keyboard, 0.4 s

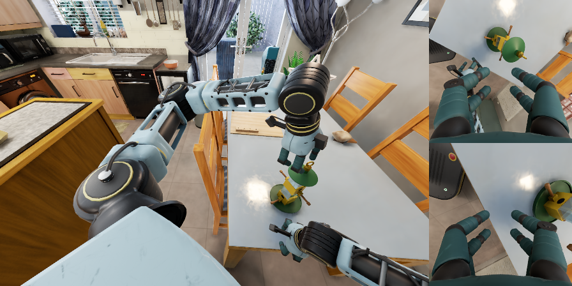R 265 602 137, 10 96 26, 37 -28 89, 34, tips 19 -25 131, 19 25 131, -19 26 131, -19 -26 131. L 236 305 256, 39 92 9, 72 -36 59, 34, tips 18 26 131, 19 -25 131, -19 -25 131, -19 25 131. Base. Head 49 43. Camera 689, 0 69 73, 100 0 0

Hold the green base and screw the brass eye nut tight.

esc
